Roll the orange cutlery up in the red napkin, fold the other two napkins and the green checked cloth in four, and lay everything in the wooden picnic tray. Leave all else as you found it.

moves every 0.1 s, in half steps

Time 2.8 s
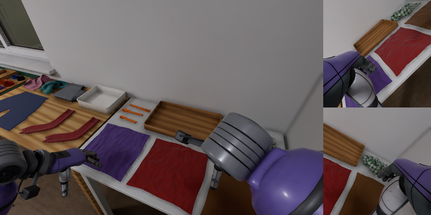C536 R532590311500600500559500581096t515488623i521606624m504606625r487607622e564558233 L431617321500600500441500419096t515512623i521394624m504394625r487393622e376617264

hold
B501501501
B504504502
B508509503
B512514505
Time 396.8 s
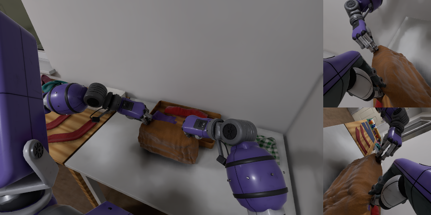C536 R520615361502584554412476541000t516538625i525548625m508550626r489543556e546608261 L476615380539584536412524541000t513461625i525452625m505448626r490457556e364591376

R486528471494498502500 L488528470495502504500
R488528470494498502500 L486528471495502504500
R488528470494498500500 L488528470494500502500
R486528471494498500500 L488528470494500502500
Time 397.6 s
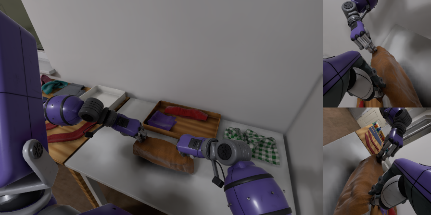C536 R515626349499589546411478540000t516538625i525548625m508550626r489543556e546605249 L471626368535589529411522540000t513461625i525452625m505448626r490457556e360596374

R490522476492498501500 L490522476493502505500
R491520478493498503500 L491522478495502504500
R492518482494500502500 L492518482495502504500
R492514486496500502500 L494514485
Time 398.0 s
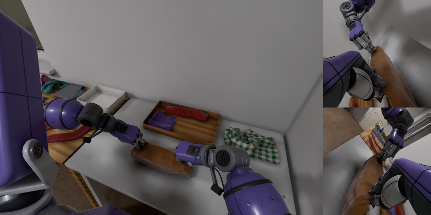C536 R512631344497591541411479541000t516538625i525548625m508550626r489543556e545603245 L469631363533591525411521541000t513461625i525452625m505448626r490457556e359598374

R495510489496498500500 L494510490496500502500
R497506493 L496506495
R499504498498500501500 L499504498498500501500
R500502500
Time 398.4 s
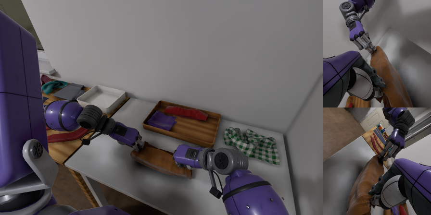C536 R511633342496592539411479541000t516538625i525548625m508550626r489543556e545603244 L468633362532592523411521541000t513461625i525452625m505448626r490457556e359599374

hold
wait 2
R501502502 L501502502
R502504506498500501500 L500504506498500501500
R504508514496498502500 L502508514494502502500
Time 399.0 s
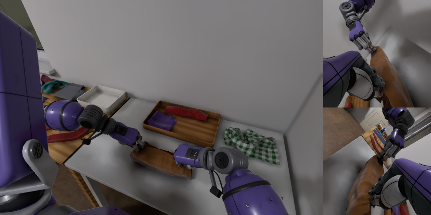C536 R512633343496592538411479541000t516538625i525548625m508550626r489543556e545604245 L468634362531592522411521541000t513461625i525452625m505448626r490457556e359599374

R504512520493498503500 L504510520493502503500
R505516526491498504500 L506516526493502503500
R506518530491498504500 L508520529491502504500
R507522532490498502500 L509522531490502506500
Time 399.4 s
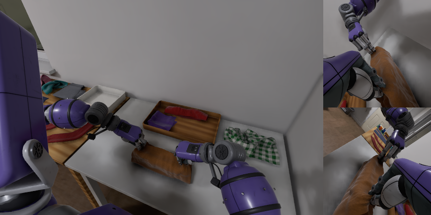C536 R513637348492594532411479540000t516538625i525548625m508550626r489543556e545610253 L469637368529595515411521541000t513461625i525452625m505448626r490457556e360600374

R509524533488498503500 L509522531492500506500e519502505
R511526532488498503500 L511524530492500506500e519504505
R512526530490498502500 L512526530492502506500e524508505
R514526529492498501500 L512528528492502506500
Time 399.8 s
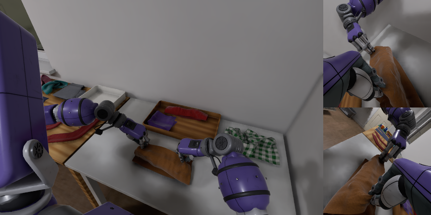C536 R515643355490597524411481540000t516538625i525548625m508550626r489543556e543615264 L471643374525597508411519540000t513461625i525452625m505448626r490457556e365601375

R512526528492498501500 L512526528493502505500
R512526528492498501500 L512526528493502505500
R511526526491498499500 L513526527494502507500
R510524524491500499500 L512524523494500507500
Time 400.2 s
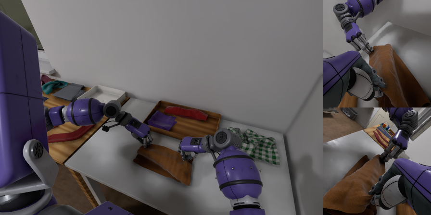C536 R518649360489598517410483540000t516538625i525548625m508550626r489543556e541618273 L474648380520598503410517541000t513461625i525452625m505448626r490457556e371604376

R509524520492500501500 L509524522494500507500
R508522518492498501500 L508524518493502505500
R507524517491498499500 L509522516493502505500
R507522517491500499500 L506522515496500506500
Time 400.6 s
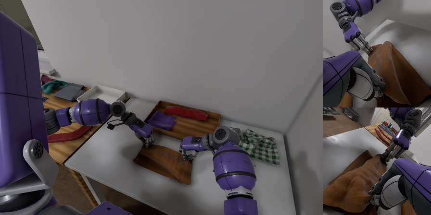C536 R519654364488599510410485541000t516538625i525548625m508550626r489543556e539619280 L476654383516599498410516541000t513461625i525452625m505448626r490457556e376606376

R506520515494500500500 L505520513496500506500
R505518511494500500500 L505518511495500504500
R503514507496500500500 L506514508496500502500
R502510506497500499500 L502510506499500503500
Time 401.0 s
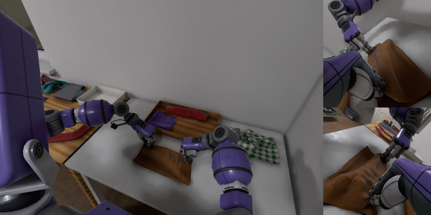C536 R520657366487599507410486541000t516538625i525548625m508550626r489543556e537620285 L477657385514599495410514540000t513461625i525452625m505448626r490457556e380608375

R502506504 L502506504499502503500
hold
hold
hold
R500500500498500501500
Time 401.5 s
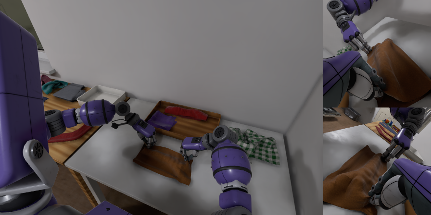C536 R520658366488599506410486541000t516538625i525548625m508550626r489543556e537620286 L477658386513599495410514541000t513461625i525452625m505448626r490457556e382608375

L500502500
R501502502
R501504502499500498500 L501504502501500502500
R502504504498500494500 L502506504502500504500
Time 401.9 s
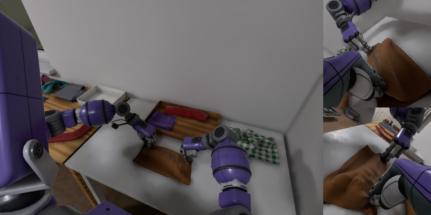C536 R521658367488599505410487541000t516538625i525548625m508550626r489543556e536620286 L477658386512599495410513541000t513461625i525452625m505448626r490457556e382608375

R502506506498500494500 L504508505502500506500
R503510507497500493500 L505510507503500507500
R501512508497500493500 L505510507503500507500
R500510506498500494500 L502508506503500507500
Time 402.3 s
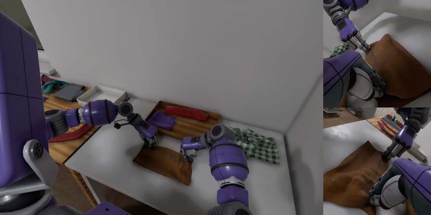C536 R521660368493600503409492541000t516538625i525548625m508550626r489543556e536619288 L478660387507600497409508541000t513461625i525452625m505448626r490457556e385608376

R502506504498500496500 L502506506
R502504504498500496500 L502504504501500502500
L501502502501500502500
hold
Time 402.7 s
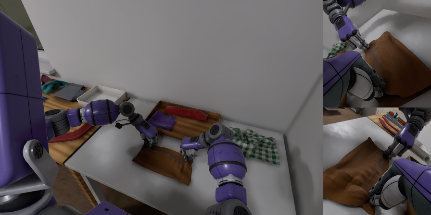C536 R521661369495600502409495541000t516538625i525548625m508550626r489543556e535619290 L478661388505600498409505541000t513461625i525452625m505448626r490457556e387608376

L500500500
hold
hold
Rt501520492i497493497m497492495r500500501 Lt504480492i496507497m500509495
R502500499t500505497i500506500m498504498r501499504 L498500501t503495497i499495500m501496498r500501504
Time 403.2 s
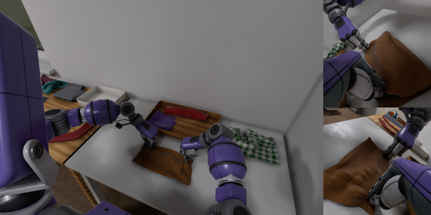C536 R521661369495600502409495541000t515538625i525549625m507551625r489543556e535619290 L478661388505600498409505541000t513461625i525451625m506448626r490457556e387607376

R504500498t500487499i500520501m500518500r501498508 L496500502t502513499i500482501m501483499r500501505
R506500498499500498500t500480500i499523500m500522500r500500507 L496500502501500502500t502520500i501477500m500480500r500503507
Rt500480501i499519500m499519501r500499505 L496500502t500521501i499481500m500483501r500502507e499490503
R504500498t500490500m499509500r500499503 L496500502t500511500i499489499
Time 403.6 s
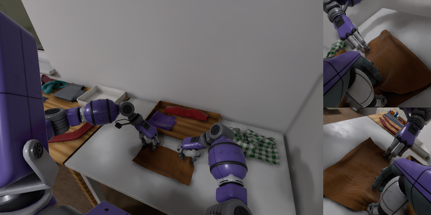C536 R522661368496600501409496541037t515521624i524572625m506573625r490541565e535619289 L477661388504600498409504541037t515479624i524428626m506427625r490460565e386607376

R504500498t500497500 L494500502i499496500
R506500498499500498500 L496500502501500502500
L496500502
R504500498 L496500502
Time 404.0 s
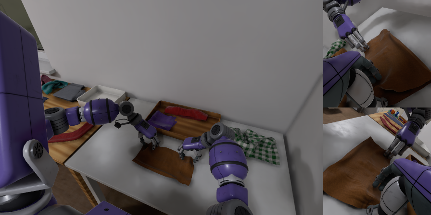C536 R523661368497600501409497541040t515519624i524574625m506575625r490540566e535619289 L476661389503600499409503541041t515481624i524425626m506425626r490460566e386606376

R504500498499500498500 L496500502501500502500
R506500498 L496498502
L496498502
R504500498 L496500502
